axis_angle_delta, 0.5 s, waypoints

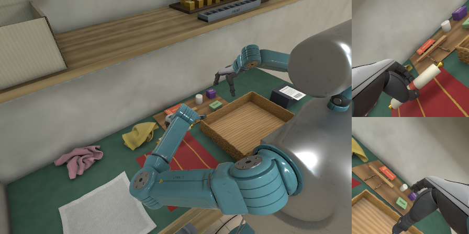R 540 -140 212, 0 0 -100, 100 0 0, 96, tips 15 -12 123, 21 106 124, 4 106 125. L 537 151 96, 4 0 -100, -100 0 -4, 23, tips 15 -27 124, 21 -64 125, 4 -66 125. Base. Camera -54 492 794, 64 -38 -66, -56 -83 -6

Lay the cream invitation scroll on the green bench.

right position: 0.0 0.0 0.0; rotation: -0.94 0.10 -0.34 0.1
left position: -14.2 4.2 -3.5; rotation: 0.39 0.75 0.54 0.2; gripper: 0.8; thumb: 0.1 -1.2 -0.3; index: -0.1 0.9 -0.3; middle: 0.0 0.4 -0.1
